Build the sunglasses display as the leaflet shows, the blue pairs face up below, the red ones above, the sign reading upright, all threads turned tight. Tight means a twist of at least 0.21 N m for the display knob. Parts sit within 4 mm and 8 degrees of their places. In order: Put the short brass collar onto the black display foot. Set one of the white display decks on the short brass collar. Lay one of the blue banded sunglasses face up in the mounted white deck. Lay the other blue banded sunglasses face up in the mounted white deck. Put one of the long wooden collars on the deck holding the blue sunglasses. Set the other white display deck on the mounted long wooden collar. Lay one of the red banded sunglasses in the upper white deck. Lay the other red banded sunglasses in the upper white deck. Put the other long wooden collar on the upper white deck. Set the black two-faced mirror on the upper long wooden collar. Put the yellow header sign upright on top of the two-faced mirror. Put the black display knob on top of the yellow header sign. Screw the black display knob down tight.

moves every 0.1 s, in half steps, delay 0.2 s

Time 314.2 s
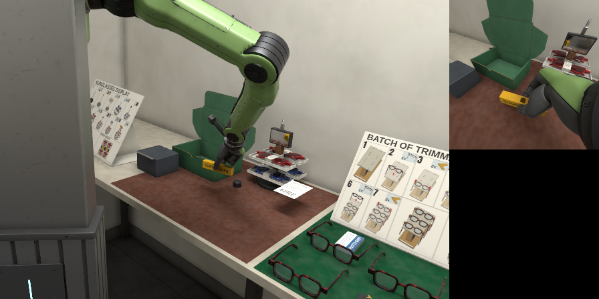C520 R509616533454587516548510587005t515534624i515563625m507545562r489543556e526516458

R598450534501494501500
R598446531503498500500
R595442526503502500500
R593440520503504500500
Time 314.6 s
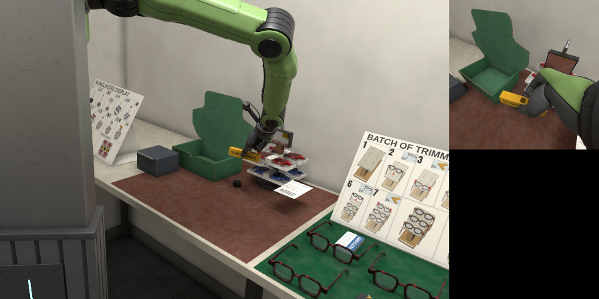C520 R528607541452587513543510590005t515534624i515563625m507545562r489543556e528509467

R591436516504506502500
R592434510504508502500
R593434503503512500500
R591434497500518500500
